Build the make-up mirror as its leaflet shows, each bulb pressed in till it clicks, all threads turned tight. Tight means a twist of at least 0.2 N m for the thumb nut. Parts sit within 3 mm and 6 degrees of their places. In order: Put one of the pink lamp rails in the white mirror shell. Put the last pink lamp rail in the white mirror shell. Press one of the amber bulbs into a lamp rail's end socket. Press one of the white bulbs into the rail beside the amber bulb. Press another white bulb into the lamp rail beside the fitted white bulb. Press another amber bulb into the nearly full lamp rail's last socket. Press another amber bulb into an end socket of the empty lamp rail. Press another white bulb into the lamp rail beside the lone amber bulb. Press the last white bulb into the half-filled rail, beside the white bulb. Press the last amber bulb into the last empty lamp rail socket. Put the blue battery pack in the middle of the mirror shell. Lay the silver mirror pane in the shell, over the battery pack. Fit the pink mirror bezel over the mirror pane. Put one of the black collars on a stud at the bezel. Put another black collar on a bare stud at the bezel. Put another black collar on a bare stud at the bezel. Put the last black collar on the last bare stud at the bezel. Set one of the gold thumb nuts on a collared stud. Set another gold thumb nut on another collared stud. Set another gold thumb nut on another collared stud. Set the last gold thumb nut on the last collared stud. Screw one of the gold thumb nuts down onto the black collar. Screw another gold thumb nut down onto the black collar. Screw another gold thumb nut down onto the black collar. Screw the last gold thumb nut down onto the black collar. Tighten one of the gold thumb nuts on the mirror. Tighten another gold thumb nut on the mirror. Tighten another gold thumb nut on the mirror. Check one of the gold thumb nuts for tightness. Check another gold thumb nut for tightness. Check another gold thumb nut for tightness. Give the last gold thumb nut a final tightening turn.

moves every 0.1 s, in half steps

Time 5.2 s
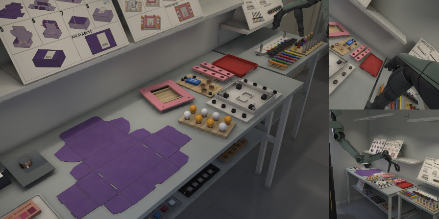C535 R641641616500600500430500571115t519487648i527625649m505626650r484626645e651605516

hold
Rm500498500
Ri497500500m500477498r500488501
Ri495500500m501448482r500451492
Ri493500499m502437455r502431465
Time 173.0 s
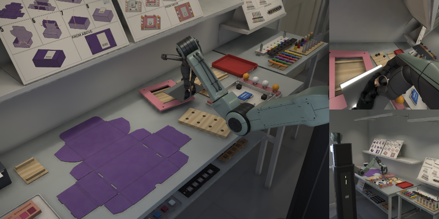C535 R520683564500600500529500596033t519531648i530583649m508584649r486552567e565675483

hold
hold
hold
R500500500e503494496
Re505492495
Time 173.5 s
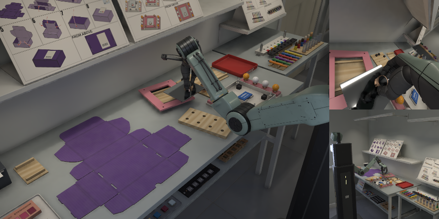C535 R520683564500600500529500596033t519531648i530583649m508584649r486552567e565674483

Re505492495
Re505492495
Re505488495
Re507488493
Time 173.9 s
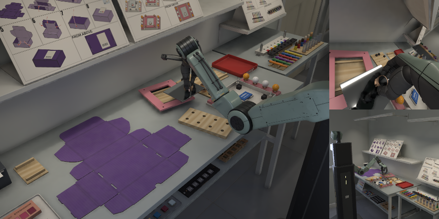C535 R520683564500600500529500596033t519531648i530583649m508584649r486552567e566672482

Re507486493
Re508484491
Re508482491
Re508480491
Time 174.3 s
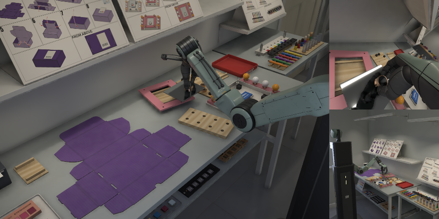C535 R520683564500600500529500596033t519531648i530583649m508584649r486552567e568668480

Re510478490
Re510476490
Re510476490
Re510476490
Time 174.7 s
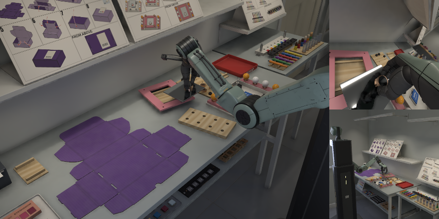C535 R520683564500600500529500596033t519531648i530583649m508584649r486552567e570663478

Re510474490
Re510472490
Re510472490
Re508472491
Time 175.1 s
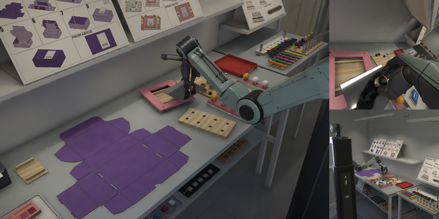C535 R520683564500600500529500596033t519531648i530583649m508584649r486552567e571657476

Re508472491
Re508472491
Re508470491
Re507468493
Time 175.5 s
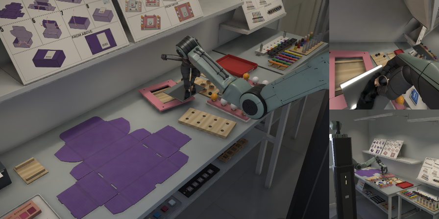C535 R520683564500600500529500596033t519531648i530583649m508584649r486552567e573650475

Re507468493
Re507468493
Re507468493
Re505466495
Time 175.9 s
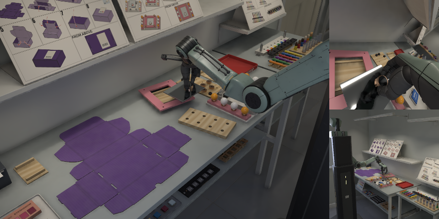C535 R520683564500600500529500596033t519531648i530583649m508584649r486552567e574643473

Re505466495
Re505466495
Re505466495
Re505464497
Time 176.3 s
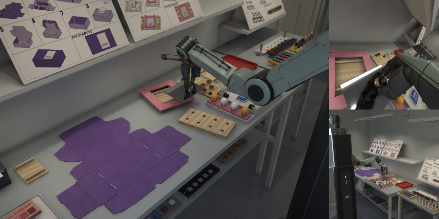C535 R520683564500600500529500596033t519531648i530583649m508584649r486552567e575635472

Re503464496
Re503464496
Re502464498
Re502462498
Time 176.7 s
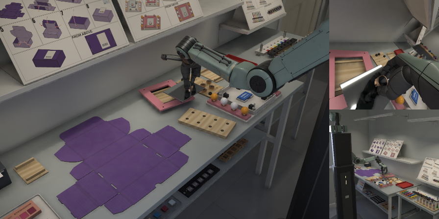C535 R520683564500600500529500596033t519531648i530583649m508584649r486552567e575627472

Rt502526492m500489497e500462500
Re500466500
Re500474500
Re500478500
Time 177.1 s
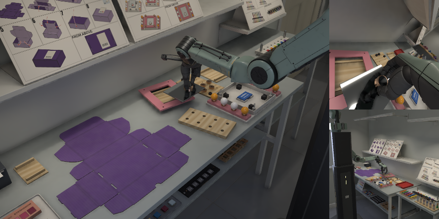C535 R520683564500600500529500596033t519532648i530583649m508584650r486552567e575619472

Re500480500
R500496500e500482500
Re500486500
hold
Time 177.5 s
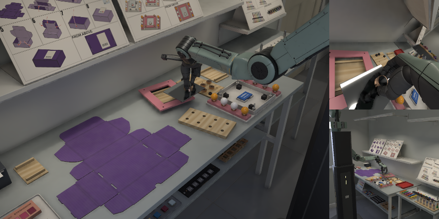C535 R520683564500600500529500596033t519532648i530583649m508584650r486552567e575615472

hold
Re500494500
hold
hold
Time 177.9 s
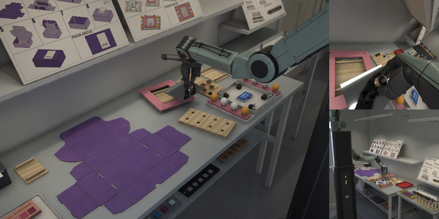C535 R520683564500600500529500596033t519532648i530583649m508584650r486552567e575614472

hold
hold
R511496498500506500500
R521494498500512500500
R535494497500520500500
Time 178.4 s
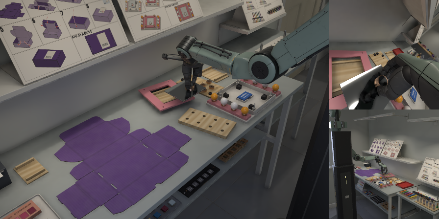C535 R522683564500600500533500594033t519532648i530583649m508584650r486552567e576615472

R547494497500528500500
R554492496500534500500
R558492497500536500500
R564494496498536500500
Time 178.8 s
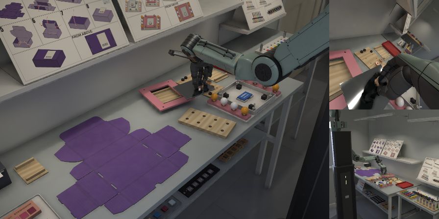C535 R534681564499600501555500584033t519532648i530583649m508584650r486552567e579617472

R566494496498536500500
R558494497500536500500
R552496496500534500500
R547498497498534500500
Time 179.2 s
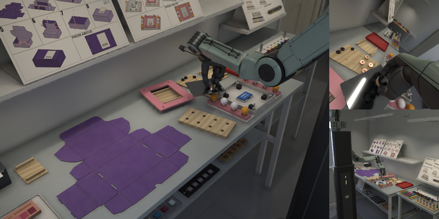C535 R547681563498600501575501566033t519532648i530583649m508584650r486552567e582618473

R545498497498536500500
R547498497500536498500
R549500497500536498500
R551500498498536500500
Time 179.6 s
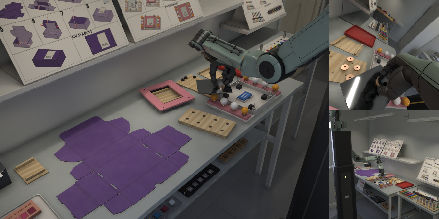C535 R557681563499600501590500543033t519532648i530583649m508584650r486552567e583616476

R554500496498534500500
R554502496500534500500
R552502496500536500500
R547500497498536500500
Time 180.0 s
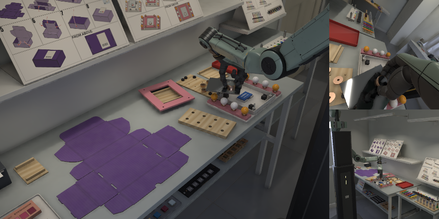C535 R569681562499600501599501517033t519532648i530583649m508584650r486552567e586615479

R545500499498534500500
R551506498500534500500
R560510495500536500500
R564514494500534500500
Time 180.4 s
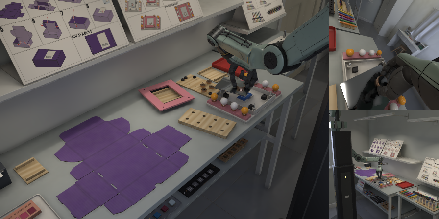C535 R580683562499600501600501490033t519532648i530583649m508584650r486552567e590614484

R564516496500530500500
R550516495498524500500
R531510498500516500500
R514504501
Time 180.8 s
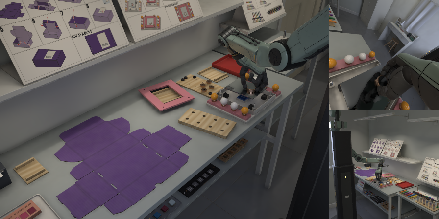C535 R591686561499600501596502472033t519532648i530583649m508584650r486552567e594613487

R504500499
hold
hold
hold
hold
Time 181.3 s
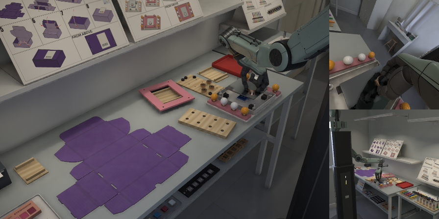C535 R592686561499600501596501472033t519532648i530583649m508584650r486552567e594613487

hold
R500516502
R500530502
R500532500
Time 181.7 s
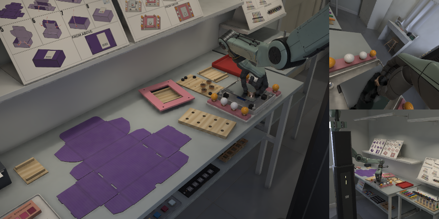C535 R592691561499600501596501472033t519532648i530583649m508584650r486552567e594612488

R500528500
R500516502
R500504502502498500500
R498502500
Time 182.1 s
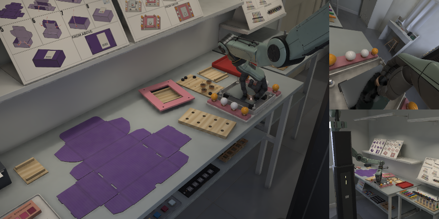C535 R592694562499600502596501472033t519532648i530583649m508584650r486552567e593611489

hold
R500502498500502500500
R500502498500504500500
R500502498
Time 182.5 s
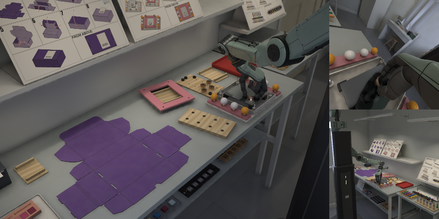C535 R592695561499600502596501471033t519532648i530583649m508584650r486552567e593611490

R502502498
R504502499500498500500
R504500499500496500500
R502500500
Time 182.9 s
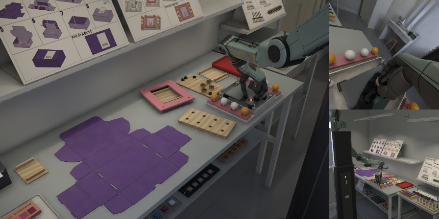C535 R592695561499600502596502472033t520532648i530583649m508584650r486552567e594611489

hold
R502500502500502500500
R502500502500504500500
R500500502
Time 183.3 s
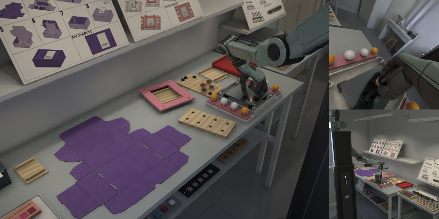C535 R592695561499600502596502471033t519532648i530583649m508584650r486552567e593610490

hold
hold
R498500500500498500500
hold
R500500498
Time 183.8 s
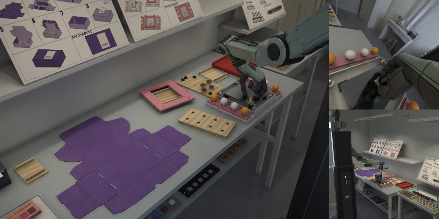C535 R592695561499600501596502471033t519532648i530583649m508584650r486552567e593610490

hold
hold
Rt503526492
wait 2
Rt501513497i499494499m500494498
Rt499500500i500499500m500499500
Rt500499500i500501500m500501500
hold
Rt500500499i500501500m500501500
Ri500501500m500501500
Rt500495500i500505500m500505500r500500501
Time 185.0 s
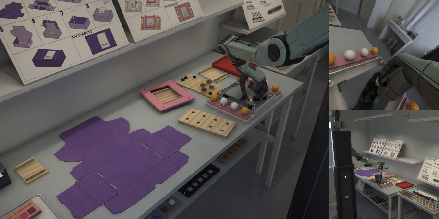C535 R592695561499600501596502471038t519529648i531586650m508586650r486552567e593610490

Rt500489501i500509500m500510500r500498505
Rt500491501i500507500m500510500r500499506
Ri500503500m501508500r500499506
Rt500499500i500499500r500499506
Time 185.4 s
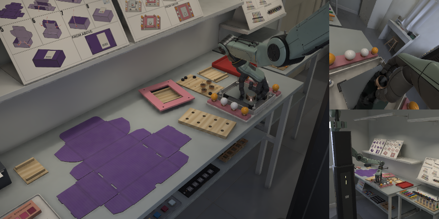C535 R592695561499600501596502471056t519519649i531594650m508596650r486551573e593610490

Ri500499500r500498505
Rm500501500r500498504
Rm500499500
hold
Rm500498500
Rm500498501
Rm500497501
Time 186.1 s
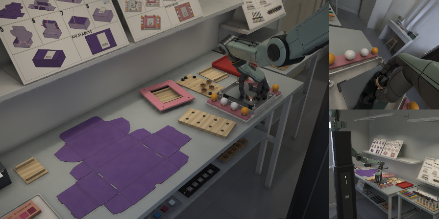C535 R592695561499600501596501471056t519519649i531593650m509596650r487548579e593610490

hold
Rm499497500
hold
R500498500
R500488500m500499500
R500480500
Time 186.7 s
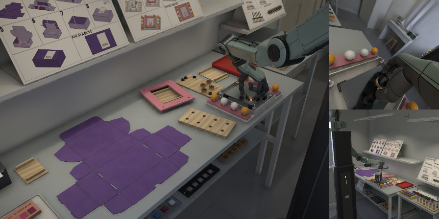C535 R592694561499600501596502472054t519519649i531593650m508593650r487548579e593611489

R500478500
R500484500
hold
hold
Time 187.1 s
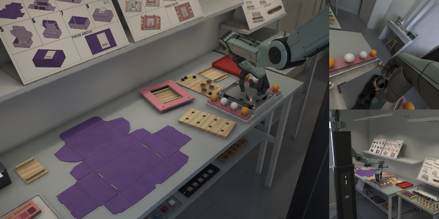C535 R592691561499600502596502471054t519519649i531593650m508593650r487548579e594612488

hold
hold
Rt500499500i500502500m500499499
Rt500493501i498510502m499488494
Rt500481502i494521502m499470476
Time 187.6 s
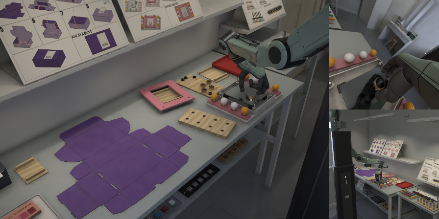C535 R592691561499600501596502471058t519515649i529600651m507584645r487548579e594612488

Rt501473500i493522500m500464454
Rt501478497i493517497m500478456
Rt500487497i494511497m501491472
Rm501499487
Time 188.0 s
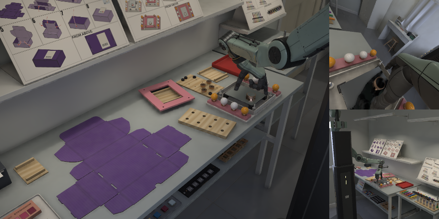C535 R592691561499600501596502471081t520488648i520623649m507553596r487548579e594612488

Rm501499493
Rm500500496
hold
Rm500500499
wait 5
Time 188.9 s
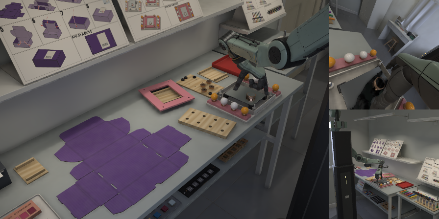C535 R592691561499600501596502471083t519487647i519625648m508553590r487548579e594612488

R492488500500498500500t500507501i500493501
R479478504502496500500t500510501i500490501
R456482506508486500500t500512501i500489501
R435494510514474501500t500511500i500490500
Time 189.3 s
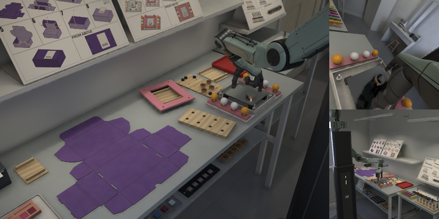C535 R585688562498600505598503479064t519499649i519613650m508553590r487548579e592613486

R418498511516468501500t500510500i500490500
R410498513518466501500t500510500i500490500
R408498513518466501500t500510500i500490500
R408498515518466501500t500511500i500489500
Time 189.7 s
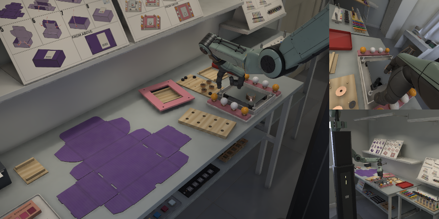C535 R565687566495598517600504505045t519512649i519599650m508553590r487548579e585615480

R408498515518466503500t500509500i500495500
R408500515518466503500t500503500i500495500
R410500513518466501500t500502500
R409498515518466501500i500496500
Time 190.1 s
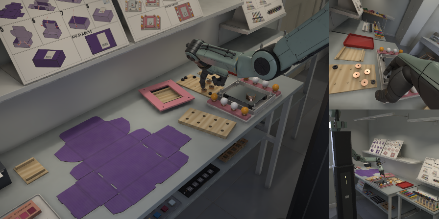C535 R544687569488595527595503531036t519518649i519593650m508553590r487548579e578614476

R411498515518466503500t501509499i501490499m500500497r500501498
R418498515518470503500t500501500i500501500m500499500r500500501
R437498510514476503500i500503500m500500501r500500501
R458500506509484504500
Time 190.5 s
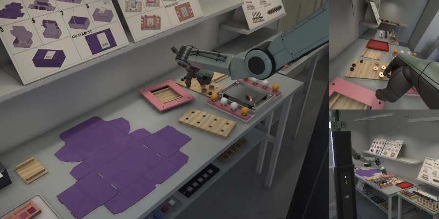C535 R528686572480592534586500550033t519520649i520592650m508552589r487548580e573612474

R481500504506492503500
hold
hold
R500500500500500500500
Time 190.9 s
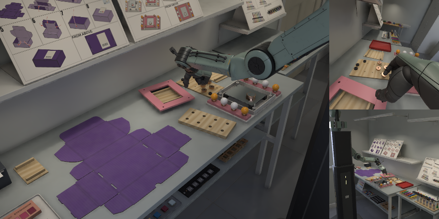C535 R526686572479591535585500552034t519520649i520592650m508553590r487548580e572612474

hold
hold
R500500498
hold
R498500498 B500500499
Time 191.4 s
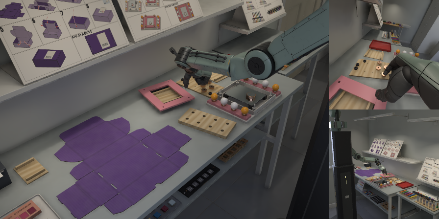C535 R526686572479591535585500552034t519520649i520592650m508553590r487548580e572612474

B500500497
R498500498500498500500 B500500496
R496500497 B500500495
R493500495 B500500494
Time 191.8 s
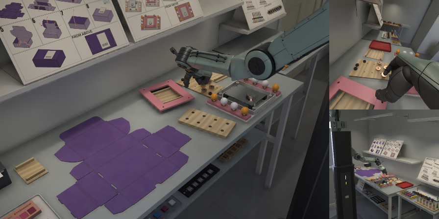C535 R527687573479591535585500552034t519520649i520592650m508553590r487548580e573612474

R491500492500498500500 B500500492
R489500492 B500500491
R490500490500498500500 B500500491
R486498487500496500500 B500500490
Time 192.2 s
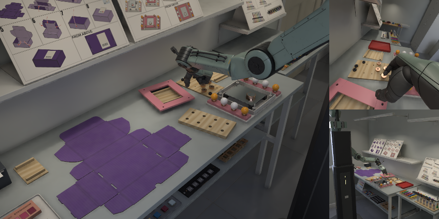C535 R528686573479591535586500551034t519520649i520592650m508553590r487548580e573612475

R484500487500496500500 B500500489
R480500486500496500500 B500500488
R479500484500496500500 B500500487
R479500482500496500500 B500500486
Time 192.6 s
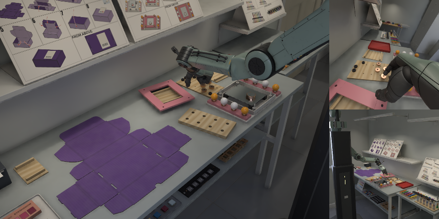C535 R529687574480591535586500551034t519520649i520592650m508553590r487548580e573613475

R477498481500494500500 B500500485
R473498481500494500500 B500500484
R472500478500494500500 B500500484
R472500478500494500500 B500500483
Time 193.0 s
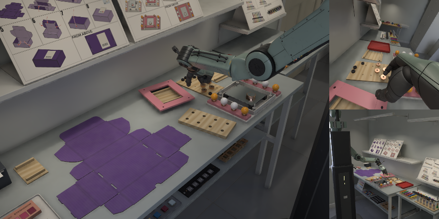C535 R530686575480591536587499550034t519520649i520592650m508553590r487548580e574614475

R470500476500494500500 B500500482
R470500476500492502500 B500500481
R468500474500492502500 B500500481
R465500473500492500500 B500500480
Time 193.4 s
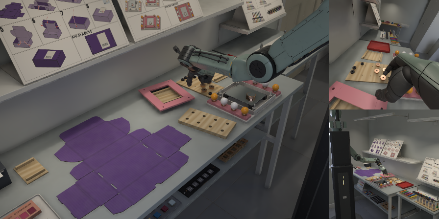C535 R530686575480591536587500550034t519520649i520592650m508553590r487548580e575616475

R463500472500492500500 B500500479
R463502470498492500500 B500500478
R463500470498492500500 B500500478
R461498470500492500500 B500500478
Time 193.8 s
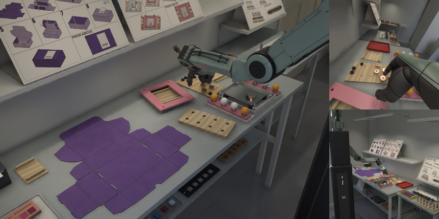C535 R531686576480591535587500549034t519520649i520592650m508553590r487548580e575616475

R459500468500492500500 B500500477
R457500467500490500500 B500500476
R457500467500490502500 B500500476
R457500467500490502500 B500500476
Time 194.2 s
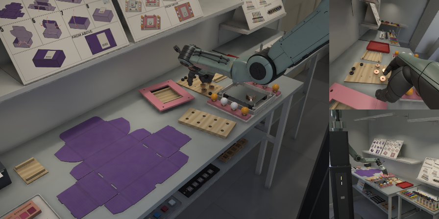C535 R531686576480591535587500549034t519520649i520592650m508553590r487548580e575618475

R455500467500490500500 B500500476
R454500465500490500500 B500500476
R454500465500490500500 B500500476
R456500465500490500500 B500500475
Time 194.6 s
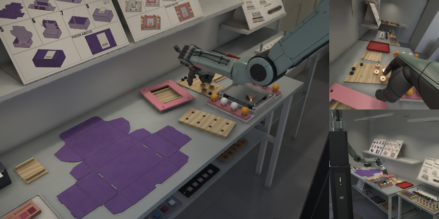C535 R531686576480591536587500549034t519520649i520592650m508553590r487548580e575619475

R456500465500490500500 B500500475
R456500465500490500500 B500500475
R453500467500490502500 B500500475
R452500464500490502500 B500500475
